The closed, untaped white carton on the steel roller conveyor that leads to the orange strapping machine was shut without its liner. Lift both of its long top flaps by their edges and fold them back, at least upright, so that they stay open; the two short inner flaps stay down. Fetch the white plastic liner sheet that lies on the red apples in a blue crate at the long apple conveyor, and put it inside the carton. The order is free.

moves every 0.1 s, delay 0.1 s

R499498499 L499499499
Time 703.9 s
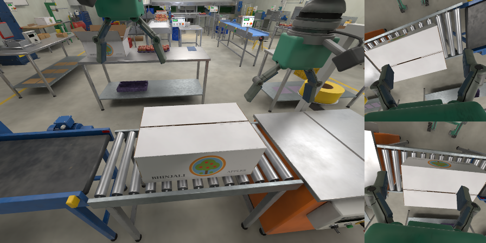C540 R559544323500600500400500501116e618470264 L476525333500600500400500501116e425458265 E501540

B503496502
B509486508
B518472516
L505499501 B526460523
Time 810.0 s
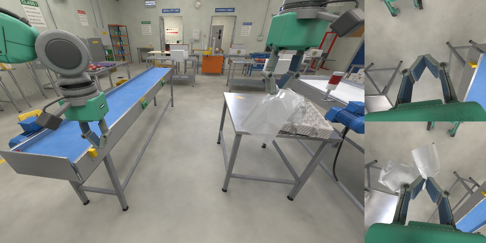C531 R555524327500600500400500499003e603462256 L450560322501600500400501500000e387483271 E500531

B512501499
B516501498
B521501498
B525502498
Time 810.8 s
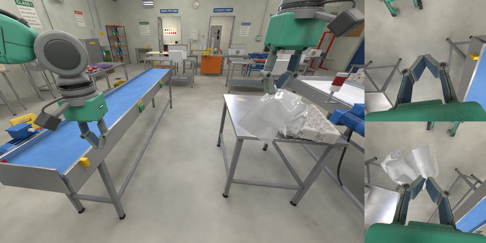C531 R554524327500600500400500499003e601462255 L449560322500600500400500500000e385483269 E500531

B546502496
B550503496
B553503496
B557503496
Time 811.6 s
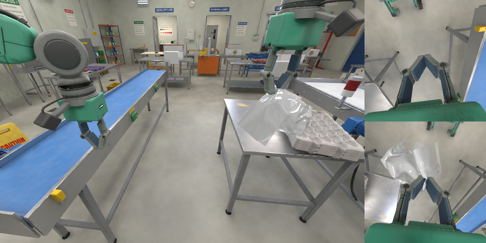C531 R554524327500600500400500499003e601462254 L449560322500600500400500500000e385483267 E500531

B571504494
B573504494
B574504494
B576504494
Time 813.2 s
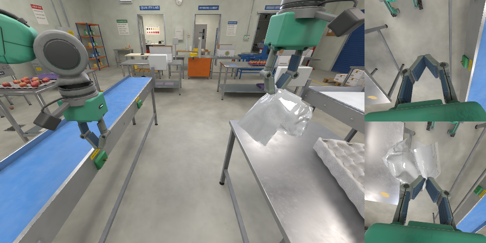C531 R554524327500600500400500499003e602462253 L449560322500600500400500500000e385483266 E500531

B574504494
B572504494
B570504494
B567504494
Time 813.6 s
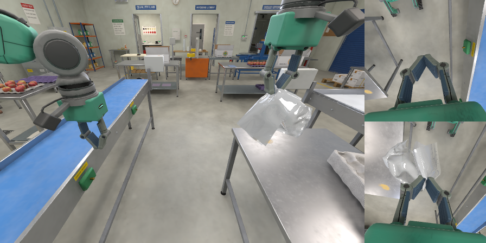C531 R554524327500600500400500499003e602462253 L449560322500600500400500500000e385483266 E500531

B564504495
B562503495
B559503495
B556503495
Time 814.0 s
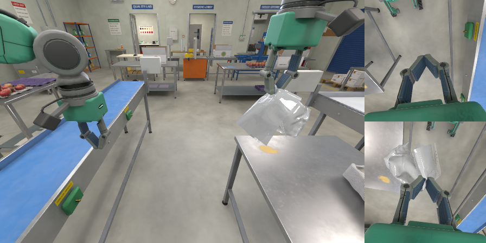C531 R554524327500600500400500499003e602462253 L449560322500600500400500500000e385483267 E500531

B552503496
B548503496
B544503496
B540502497
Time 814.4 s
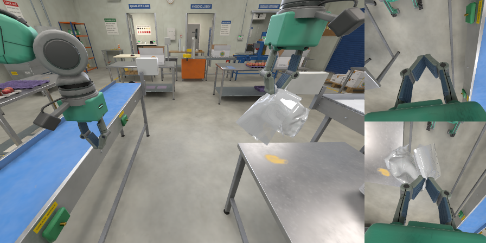C531 R554524327500600499400500499003e602462254 L449560322500600500400500500000e385483268 E500531

B537502497
B532502497
B528502497
B523501498
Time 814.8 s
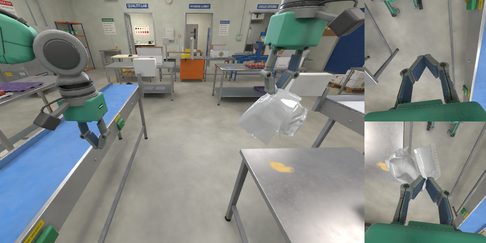C531 R554524327500600499400500499003e601462255 L449560322500600500400500500000e385483268 E500531

B519501499
B515501499
B510501499
B505500499
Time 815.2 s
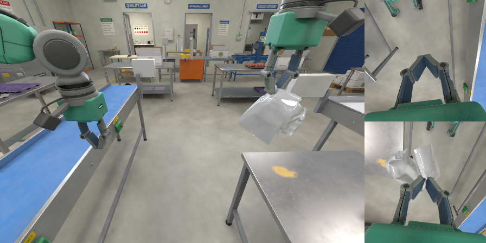C531 R554524327500600499400500499003e601462256 L449560322500600500400500500000e385483270 E500531

hold
hold
hold
hold
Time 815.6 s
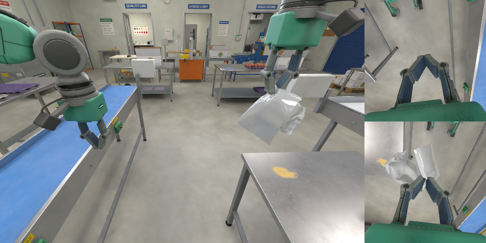C531 R554524327500600500400500499003e601462257 L449560322500600500400500500000e385483271 E500531

hold
hold
hold
hold
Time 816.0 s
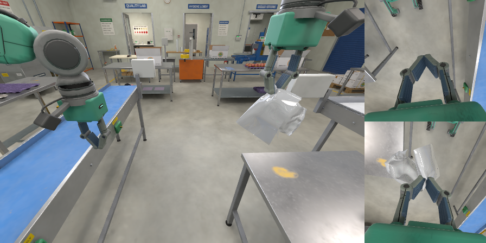C531 R554524327500600500400500499003e601462256 L449560322500600500400500500000e385483271 E500531

B503500500
B508501500
B514502499
B520502499
B525503499
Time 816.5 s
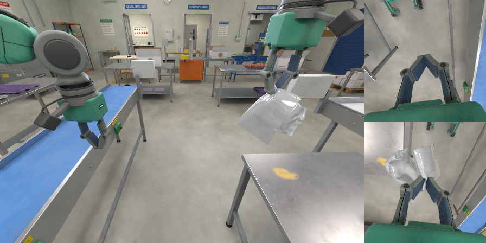C531 R554524327500600500400500499003e601462257 L449560322500600500400500500000e385483271 E500531

B531503499
B536504499
B541504499
B546505498
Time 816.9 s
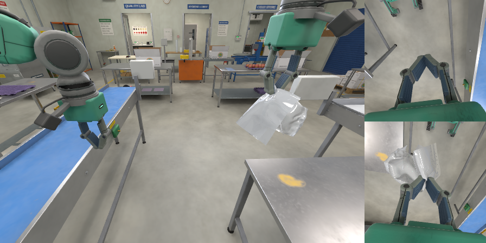C531 R554524327500600500400500499003e601462257 L449560322500600500400500500000e385483271 E500531

B550505498
B554506498
B558507498
B562507497
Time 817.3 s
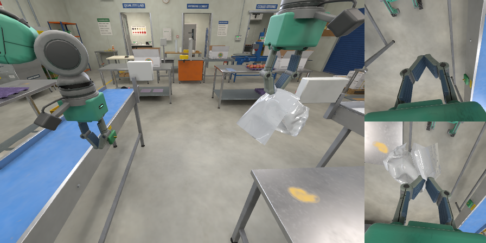C531 R554524327500600500400500499003e601462257 L449560322500600500400500500000e385483271 E500531

B566507497
B569507497
B572508497
B573508497
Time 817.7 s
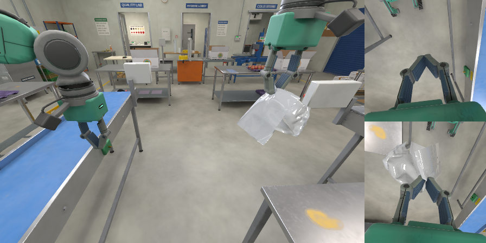C531 R554524327500600500400500499003e601462257 L449560322500600500400500500000e385483271 E500531

B575508497
B577508498
B578508497
B579509497
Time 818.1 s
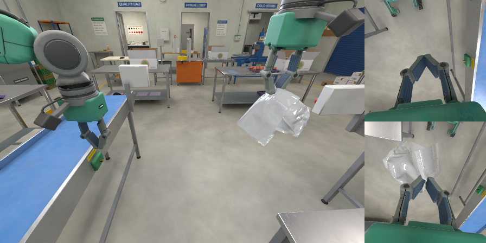C531 R554524327500600500400500499003e601462257 L449560322500600500400500500000e385483271 E500531

B579509497
B579509497
B579508497
B578508497
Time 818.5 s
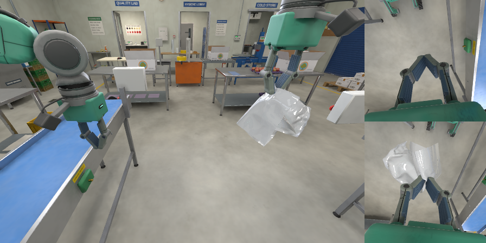C531 R554524327500600500400500499003e601462256 L449560322500600500400500500000e385483270 E500531

B576508497
B574508497
B572508497
B570508497
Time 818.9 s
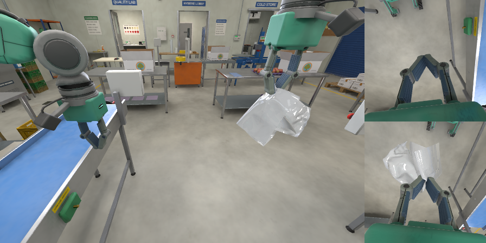C531 R554524327500600499400500499003e601462256 L449560322500600500400500500000e385483270 E500531

B567507498
B564507498
B560506498
B556506497
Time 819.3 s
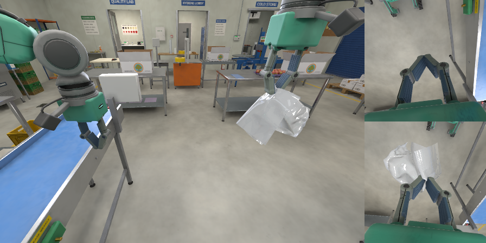C531 R554524327500600499400500499003e602462256 L449560322500600500400500500000e385483270 E500531

B552505498
B547505498
B543505499
B538505499
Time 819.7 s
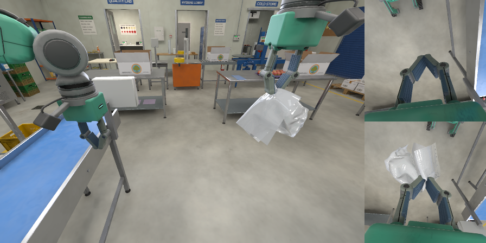C531 R554524327500600499400500499003e602462256 L449560322500600500400500500000e385483270 E500531

B533504499
B527503499
B522502499
B516501499
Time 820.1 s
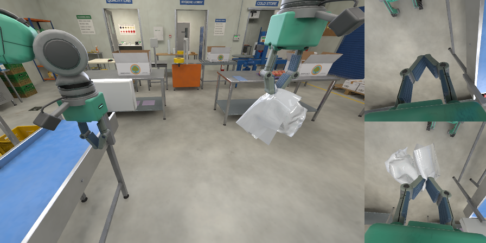C531 R554524327500600499400500499003e602462256 L449560322500600500400500500000e385483270 E500531

B511501499
hold
B503500500
B505499500
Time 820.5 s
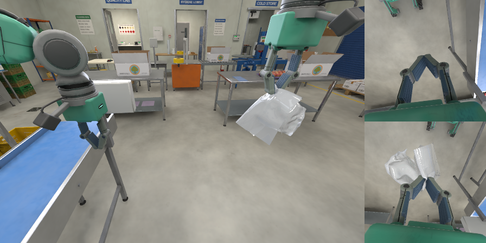C531 R554524327500600499400500499003e601462256 L449560322500600500400500500000e385483270 E500531

B510498500
B515496500
B520495500
B525494500
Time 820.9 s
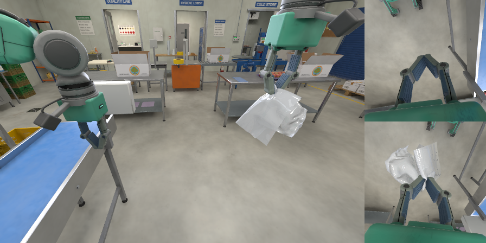C531 R554524327500600500400500499003e602462257 L449560322500600500400500500000e385483271 E500531

B530494500
B534492500
B538491500
B542490500
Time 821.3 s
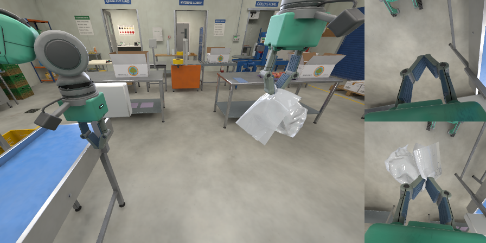C531 R554524327500600500400500499003e602462257 L449560322500600500400500500000e385483271 E500531

B547490499
B551489499
B554488500
B557487500
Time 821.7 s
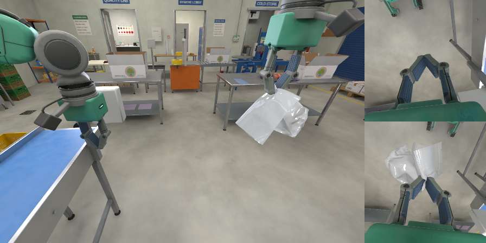C531 R554524327500600500400500499003e602462257 L449560322500600500400500500000e385483271 E500531

B561486500
B564485499
B566485499
B568484499
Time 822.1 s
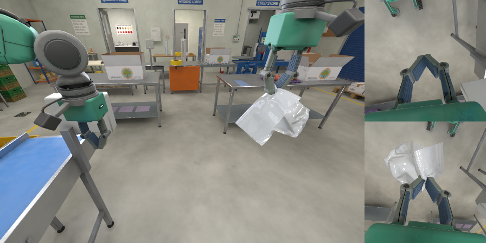C531 R554524327500600500400500499003e602462257 L449560322500600500400500500000e385483271 E500531

B571484500
B573483500
B575483500
B576483499
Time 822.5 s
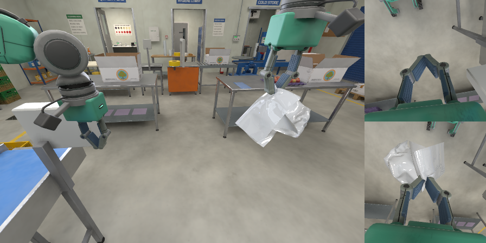C531 R554524327500600500400500499003e601462257 L449560322500600500400500500000e385483271 E500531

B578483499
B578482499
B578482500
B578482500
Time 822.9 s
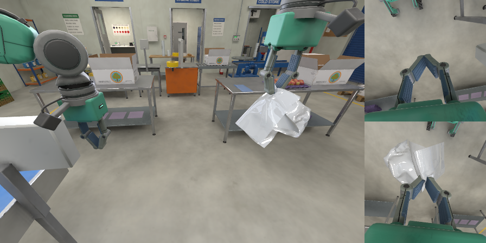C531 R554524327500600500400500499003e602462256 L449560322500600500400500500000e385483271 E500531

B579482500
B578482499
B577483499
B576483499
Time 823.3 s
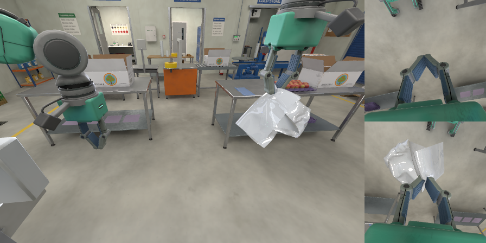C531 R554524327500600500400500499003e601462256 L449560322500600500400500500000e385483270 E500531

B574483500
B573483500
B572484500
B569485499
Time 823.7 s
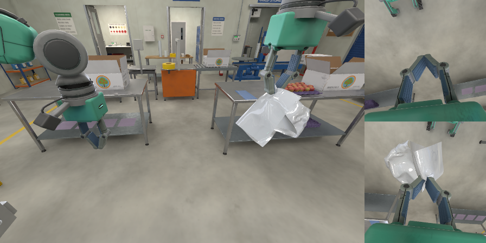C531 R554524327500600500400500499003e601462256 L449560322500600500400500500000e385483271 E500531

B565485499
B563485500
B560486500
B557487500
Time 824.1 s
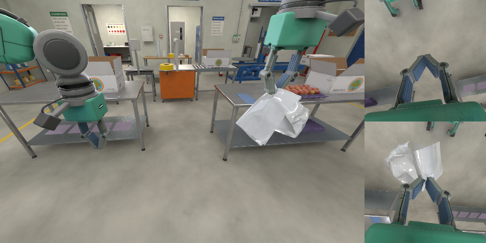C531 R554524327500600499400500499003e601462256 L449560322500600500400500500000e385483270 E500531

B554488499
B550489500
B546490500
B542490500
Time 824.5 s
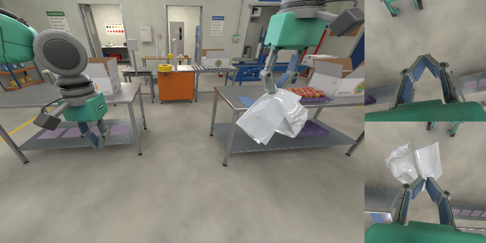C531 R554524327500600499400500499003e601462256 L449560322500600500400500500000e385483270 E500531

B538491499
B534492500
B529493500
B524494500
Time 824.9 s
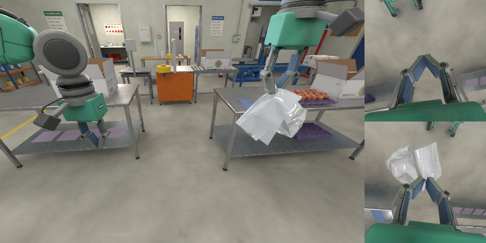C531 R554524327500600499400500499003e601462256 L449560322500600500400500500000e385483270 E500531

B520496500
B515497500
B510498500
B505499500
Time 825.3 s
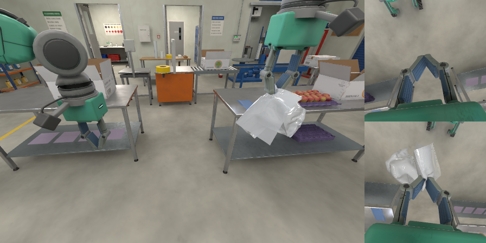C531 R554524327500600499400500499003e601462256 L449560322500600500400500500000e385483270 E500531

B503500500
B505500500
B510500500
B516500500
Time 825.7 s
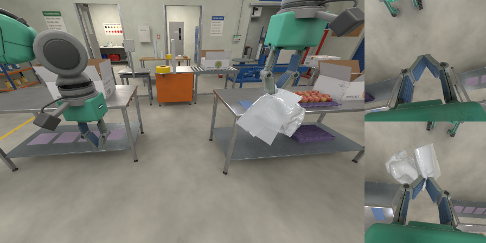C531 R554524327500600500400500499003e601462257 L449560322500600500400500500000e385483271 E500531

B521500501
B526499502
B531499502
B536500501
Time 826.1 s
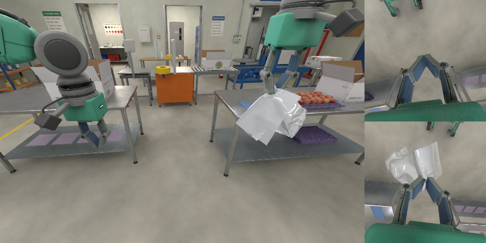C531 R554524327500600500400500499003e601462257 L449560322500600500400500500000e385483271 E500531

B541500501
B545500502
B550500503
B554500503
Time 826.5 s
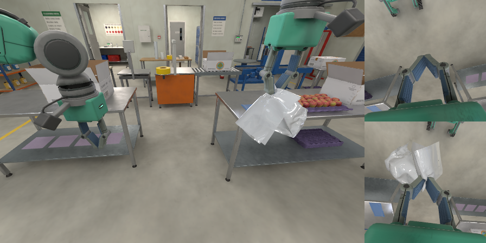C531 R554524327500600500400500499003e601462257 L449560322500600500400500500000e385483271 E500531

B558499503
B561499503
B564500503
B567500503
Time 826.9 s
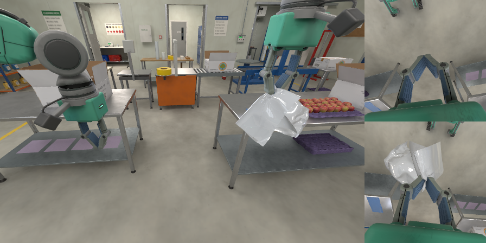C531 R554524327500600500400500499003e601462257 L449560322500600500400500500000e385483271 E500531

B570500503
B573499503
B575500503
B577500503
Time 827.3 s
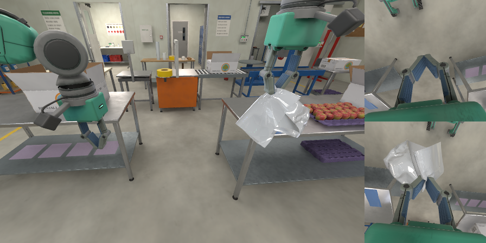C531 R554524327500600500400500499003e601462257 L449560322500600500400500500000e385483271 E500531

B577500504
B578499504
B580499504
B581500503
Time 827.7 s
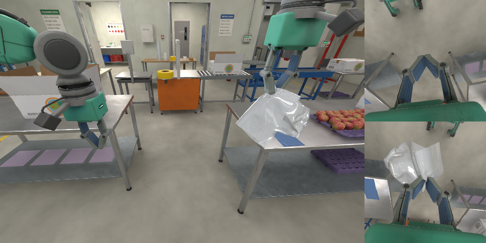C531 R554524327500600500400500499003e601462256 L449560322500600500400500500000e385483270 E500531

B580500503
B579500504
B579499504
B578500504
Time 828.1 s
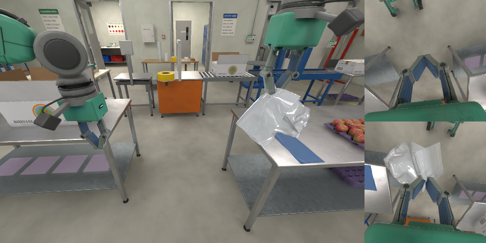C531 R554524327500600499400500499003e601462256 L449560322500600500400500500000e385483270 E500531

B576500503
B574500503
B573499503
B570499504
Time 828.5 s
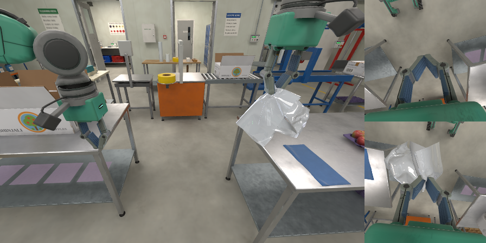C531 R554524327500600499400500499003e601462256 L449560322500600500400500500000e385483270 E500531

B567500503
B564500503
B560500503
B557499503
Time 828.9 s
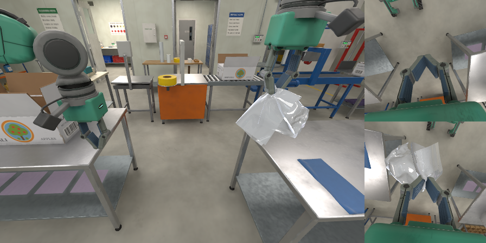C531 R554524327500600499400500499003e601462256 L449560322500600500400500500000e385483270 E500531

B553500502
B549500502
B545500502
B540499502
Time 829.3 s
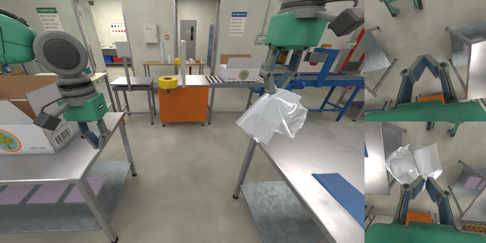C531 R554524327500600499400500499003e601462256 L449560322500600500400500500000e385483270 E500531

B535500502
B530500501
B525500501
B520500501
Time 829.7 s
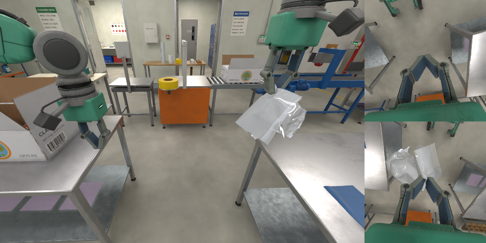C531 R554524327500600499400500499003e601462256 L449560322500600500400500500000e385483270 E500531

B515500501
B510500500
hold
hold
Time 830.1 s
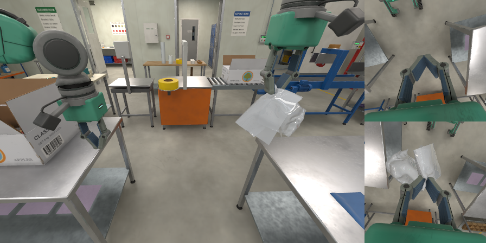C531 R554524327500600499400500499003e601462256 L449560322500600500400500500000e385483270 E500531

hold
hold
hold
hold
